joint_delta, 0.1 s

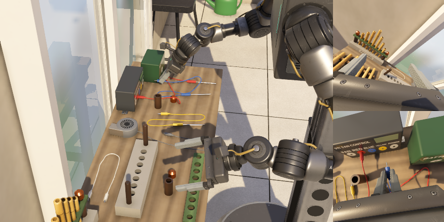R joints 10 31 -25 92 -28 -52 -123, 537 -314 78, 54 3 -84, 4 -100 0, 11. L joints -38 27 46 138 -39 -22 -100, 371 478 353, 94 1 -34, 14 -92 35, 110. Torso joints 945. Base. Camera 288 1345 1221, 11 -78 -62, -99 -14 0

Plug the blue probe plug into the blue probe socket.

R535465462459562476477489 B500500500
